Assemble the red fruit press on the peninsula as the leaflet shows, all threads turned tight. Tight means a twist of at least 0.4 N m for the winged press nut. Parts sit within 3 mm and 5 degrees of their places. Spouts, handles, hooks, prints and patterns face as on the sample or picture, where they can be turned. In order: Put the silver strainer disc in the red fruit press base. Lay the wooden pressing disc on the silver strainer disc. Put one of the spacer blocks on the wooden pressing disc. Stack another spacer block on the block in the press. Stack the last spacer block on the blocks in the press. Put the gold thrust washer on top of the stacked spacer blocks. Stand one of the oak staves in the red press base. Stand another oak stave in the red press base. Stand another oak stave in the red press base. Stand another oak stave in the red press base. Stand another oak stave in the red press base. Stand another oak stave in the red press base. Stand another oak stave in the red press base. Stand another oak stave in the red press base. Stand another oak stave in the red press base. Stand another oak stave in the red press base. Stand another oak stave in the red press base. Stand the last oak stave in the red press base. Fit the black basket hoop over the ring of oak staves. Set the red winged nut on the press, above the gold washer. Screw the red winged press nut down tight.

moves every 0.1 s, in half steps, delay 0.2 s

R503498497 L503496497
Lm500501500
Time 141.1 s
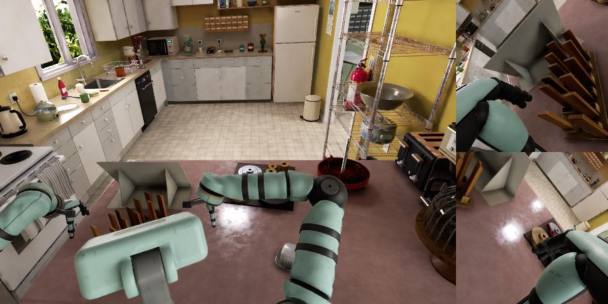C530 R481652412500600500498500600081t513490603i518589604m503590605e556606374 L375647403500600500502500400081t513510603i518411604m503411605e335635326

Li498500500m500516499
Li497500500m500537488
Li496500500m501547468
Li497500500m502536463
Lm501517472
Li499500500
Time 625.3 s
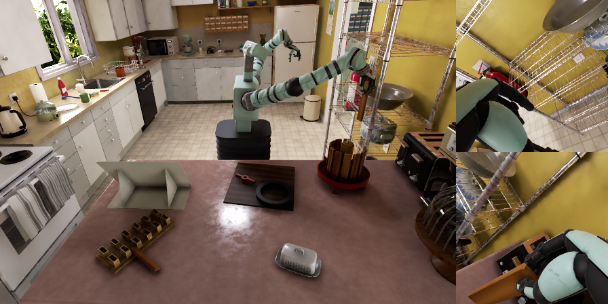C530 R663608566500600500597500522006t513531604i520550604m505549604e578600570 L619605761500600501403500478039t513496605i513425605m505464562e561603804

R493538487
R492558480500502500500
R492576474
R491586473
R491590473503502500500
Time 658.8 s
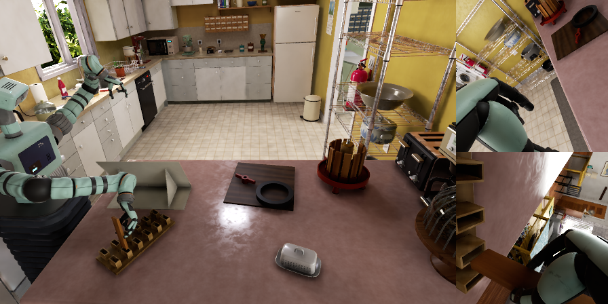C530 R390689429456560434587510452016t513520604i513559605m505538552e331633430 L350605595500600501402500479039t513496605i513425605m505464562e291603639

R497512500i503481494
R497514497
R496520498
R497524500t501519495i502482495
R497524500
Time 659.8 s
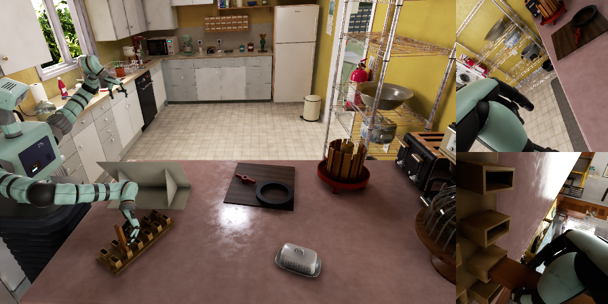C530 R390698429456561434587510452015t513520605i513559605m505538552e331638432 L350605594500600501402500479039t513496605i513425605m505464562e291603639

Rt500508498i500492498
R496496498t500501500i501500500
R496494498t500499500i500501500
Rt500498500i500501500
Rt500498500i500502500
Rt500497500i500502500
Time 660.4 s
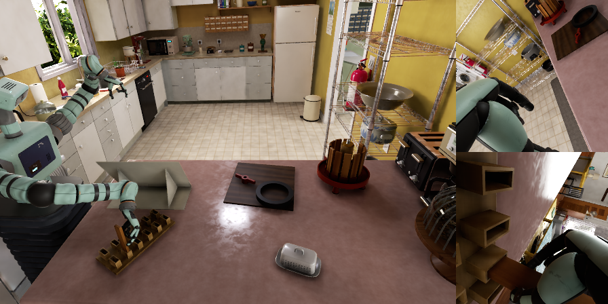C530 R390698429456561434587510452018t513519605i513561605m505538552e331638431 L350605595500600501402500479039t513496605i513425605m505464562e291603639

Rt500493500i500506500m500499504
Rt500494500i500504500m500500505
Ri500503500m500500506
R499496499m500500505
R503486506m500500504e504488513
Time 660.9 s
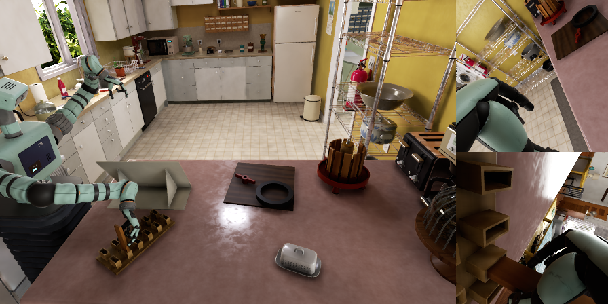C530 R390698429456561434587510452027t513512605i513566605m505537556e331638431 L350605595500600501402500479039t513496605i513425605m505464562e291603639

R508472514m500499503e507484519
R512460522m500500502
R514454526
R512456522m500500501
R510466516
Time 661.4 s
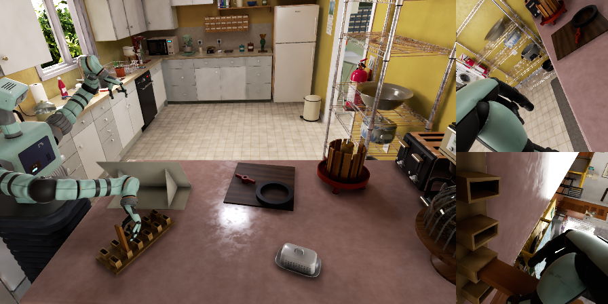C530 R392692433456561434587510452028t513511605i513567605m505537562e333634436 L350605594500600501402500479039t513496605i513425605m505464562e291603639

R504480507
hold
hold
hold
hold
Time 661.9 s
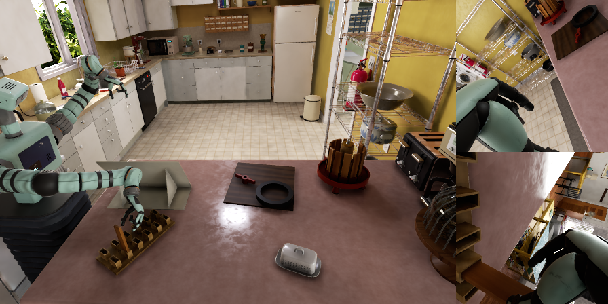C530 R394686436456561434587510452028t513511605i513567605m505536562e333633438 L350605595500600501402500479039t513496605i513425605m505464562e291603639

hold
Ri500502500m500500501
Rt500495501i501507501m499501510
Rt500487501i504513501m499508527
Rt500481499i505518499m499532539
